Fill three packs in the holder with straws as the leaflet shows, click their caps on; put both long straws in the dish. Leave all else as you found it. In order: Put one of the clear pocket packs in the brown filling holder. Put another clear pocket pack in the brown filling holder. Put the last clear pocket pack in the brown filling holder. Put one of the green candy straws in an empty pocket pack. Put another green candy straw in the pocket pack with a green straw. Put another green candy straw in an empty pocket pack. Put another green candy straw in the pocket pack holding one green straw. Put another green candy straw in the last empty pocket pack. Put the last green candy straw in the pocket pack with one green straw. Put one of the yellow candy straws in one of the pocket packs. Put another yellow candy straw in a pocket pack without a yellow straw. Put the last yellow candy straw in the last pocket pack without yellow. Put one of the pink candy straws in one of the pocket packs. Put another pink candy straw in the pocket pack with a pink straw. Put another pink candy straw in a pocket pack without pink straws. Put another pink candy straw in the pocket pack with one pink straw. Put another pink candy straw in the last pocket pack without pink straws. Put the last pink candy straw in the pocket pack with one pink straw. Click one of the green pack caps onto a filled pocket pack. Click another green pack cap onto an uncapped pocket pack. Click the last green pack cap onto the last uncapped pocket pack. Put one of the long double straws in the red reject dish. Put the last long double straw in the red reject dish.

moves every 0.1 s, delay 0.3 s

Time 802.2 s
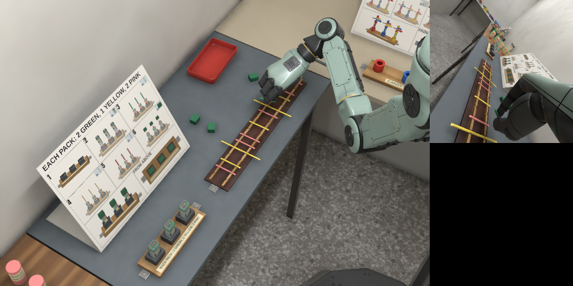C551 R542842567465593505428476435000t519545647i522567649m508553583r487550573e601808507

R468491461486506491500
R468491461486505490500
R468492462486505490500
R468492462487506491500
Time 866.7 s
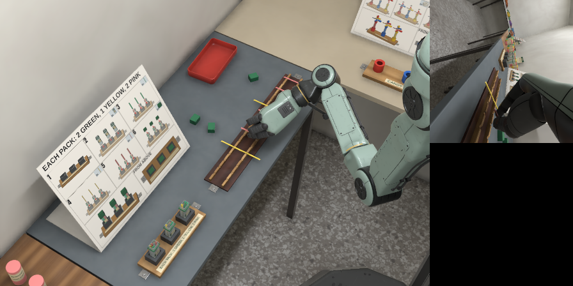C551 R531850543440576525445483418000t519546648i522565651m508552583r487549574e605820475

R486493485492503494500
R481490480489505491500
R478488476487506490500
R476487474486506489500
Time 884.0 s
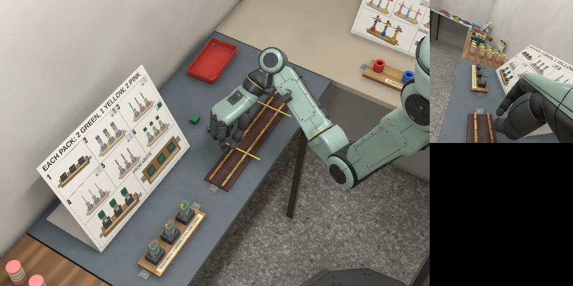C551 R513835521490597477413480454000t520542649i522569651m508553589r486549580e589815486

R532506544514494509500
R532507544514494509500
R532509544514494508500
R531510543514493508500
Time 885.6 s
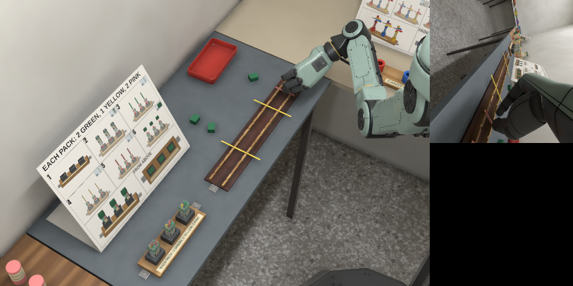C551 R560851590443576530444491417000t520542649i522569651m508553589r486549580e609803515

R500505499
R500511499
R500512499
R500510500t500502500i500498500
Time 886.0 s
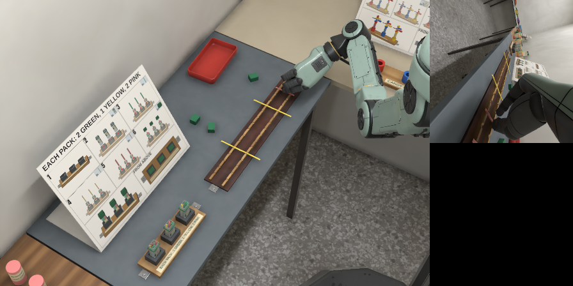C551 R560851590443577530444491418000t520542649i522569651m508553589r486549580e609803515

R499507500t500505499i500495499m500500499r500500499
Rt500502500i500499500m500500501r500499500
R499502499r500499500
hold
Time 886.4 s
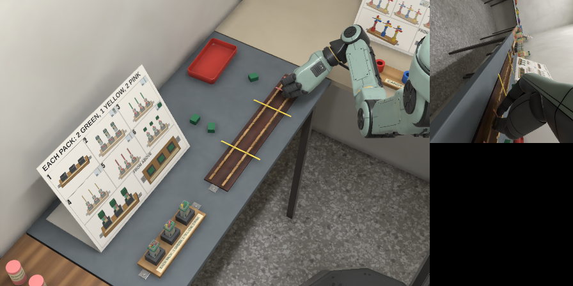C551 R560856590443577530444491418000t519544649i522568651m508553589r486549580e609803515

Rr500501500
hold
Rt502500500
Rt502502500i500498500
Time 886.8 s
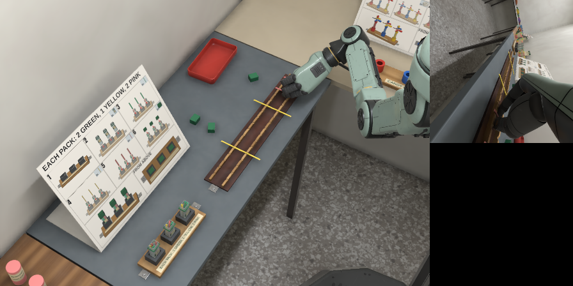C551 R560856590444577531444492418000t518545649i522568651m508553590r486548580e609803515

Rt502505500i501494500
hold
Rt502504499i501496499m500500499
Rt502504498i501496498m500500496r500500497
hold
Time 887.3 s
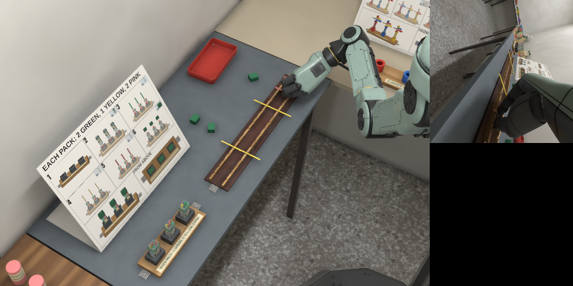C551 R560856590444577531444492418000t518546649i522567651m508553590r486549580e609803515

R501502500m500500496r500500496
Rt501503499m500500496r500500497
hold
R500500500
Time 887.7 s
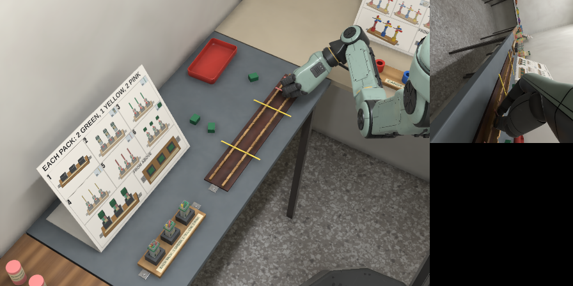C551 R560856590443577531444491418000t519547648i522566651m508553587r486549577e609803515

R500495500498500501500r500501499
R501489501496500502500
R501485502496500503500
R500485501496500503500
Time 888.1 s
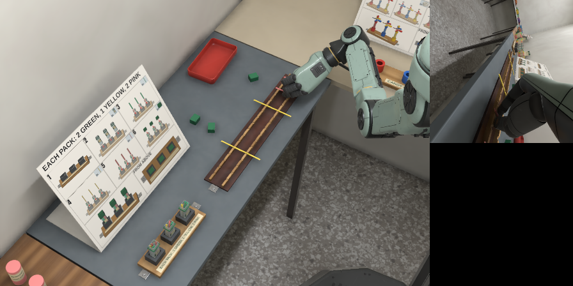C551 R560856590443577530444491418000t519547648i522566651m508553583r486549574e609803515

R500491500
hold
R500500499
hold
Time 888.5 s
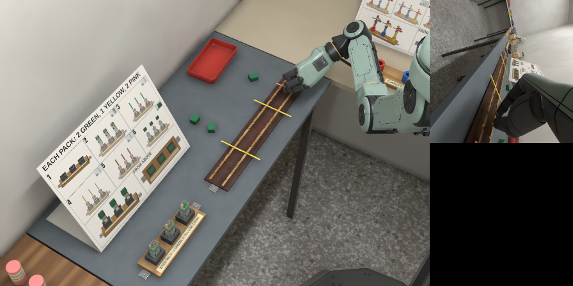C551 R560850590440576526444484418000t519546648i523566650m508553583r486550574e610801517

R499500499
R496498496498500499500
R491497490496501497500
R484494481493503495500
R477491472491505493500
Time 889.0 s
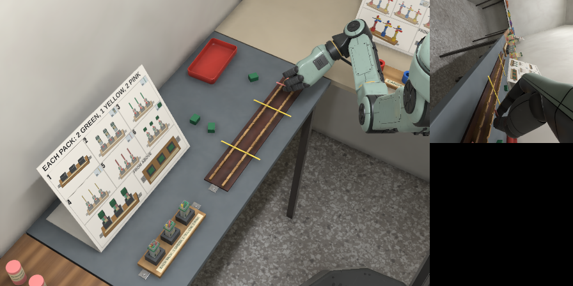C551 R560850590440576526444484418000t519546648i523566650m508553583r486550574e610801517

R472489467489505491500
R470489464487505490500
R469489464486506490500
R469489463486506491500
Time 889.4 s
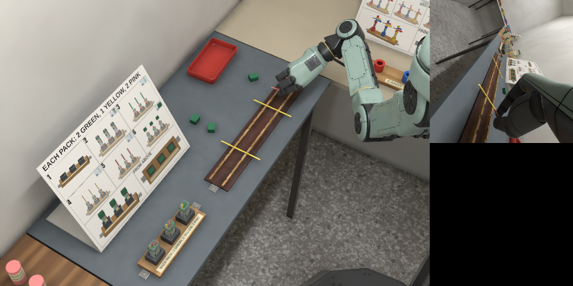C551 R554847582447583520439480423000t519546648i523566650m508553583r486550574e607805511

R469489463486506491500
R469489464486506491500
R468490464486505490500
R468491463486505490500
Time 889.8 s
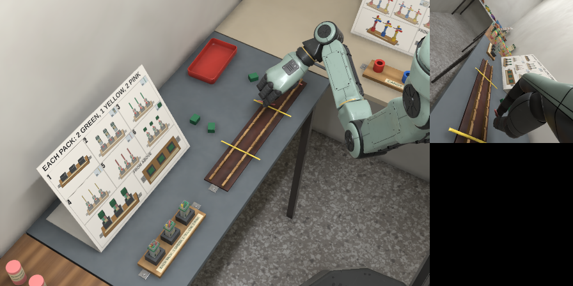C551 R541843565463593507429476433000t519546648i523566650m508553583r486550574e600810503

R469491463486506491500
R469491464486506491500
R469491464486506490500
R469492464486506490500
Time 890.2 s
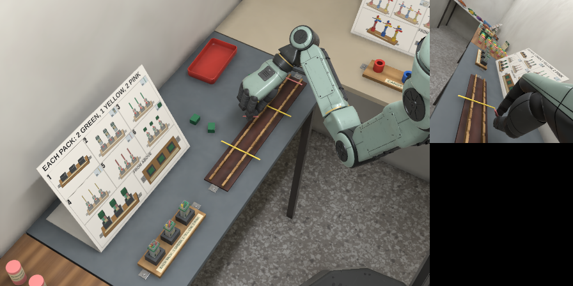C551 R526838546480597487419476447000t519546648i523566650m508553583r486550574e592811497

R469492464487506491500
R469492464487506491500
R469492464486506491500
R470493464486506491500
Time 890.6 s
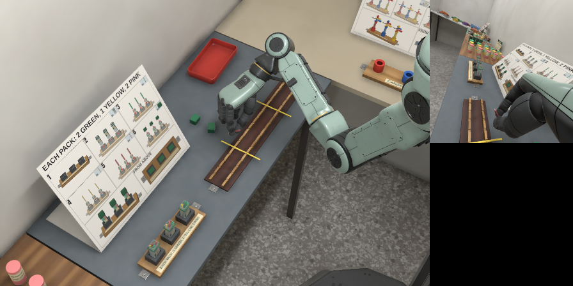C551 R515835531492595471412480457000t519546648i523566650m508553583r486550574e587811495

R470494464486506490500
R470494464486507490500
R470494464487507491500
R470495464487506491500
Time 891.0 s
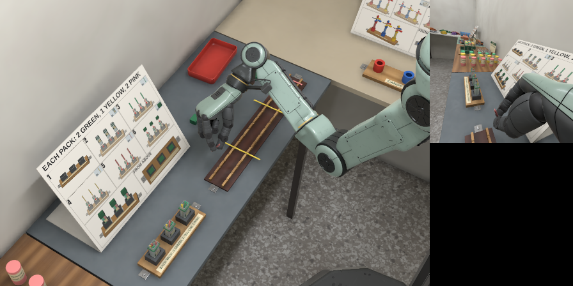C551 R501831514503588453406486469000t519546648i523566650m508553583r486550574e581810492

R472495466488506491500
R475496470489505492500
R482497479492504495500
R489498488495503497500
